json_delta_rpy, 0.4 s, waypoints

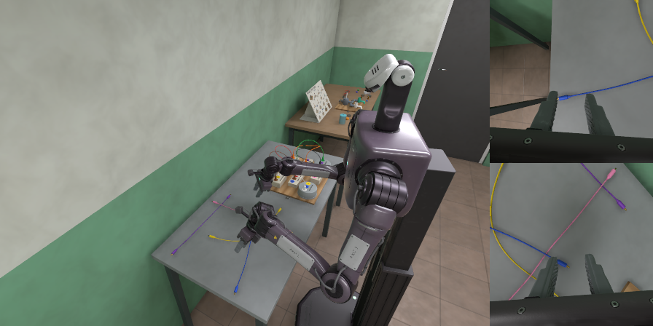R 529 -199 184, 38 -8 -92, 47 -84 27, 36. L 510 165 190, 43 18 -89, -30 -90 -32, 36. Base. Camera 259 852 1095, 25 -79 -56, -96 -27 -4

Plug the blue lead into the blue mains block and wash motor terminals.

{"right": {"position": {"x": -10.6, "y": -7.7, "z": -62.3}, "rotation": {"roll": -18.0, "pitch": 17.2, "yaw": 15.6}}, "left": {"position": {"x": 0.9, "y": 32.2, "z": -57.4}, "rotation": {"roll": 16.8, "pitch": 18.3, "yaw": -18.0}}, "base": {"forward": 0.0, "left": -0.2, "turn_left": 0.0}}
